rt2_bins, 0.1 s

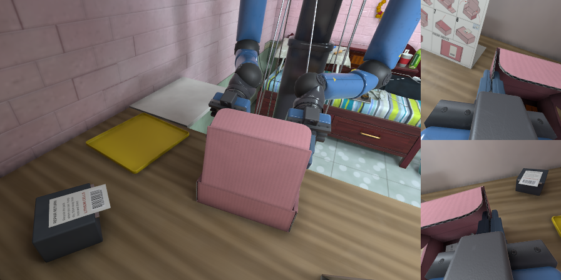R 545 -175 971, 91 -11 -39, -12 -99 -1, 6. L 547 33 972, 92 8 -39, 10 -100 2, 6. Base. Camera 992 -30 1300, -77 -26 -58, -35 93 5

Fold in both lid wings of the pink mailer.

0 124 128 125 128 118 127 255 123 128 126 128 116 129 255 128 128 128
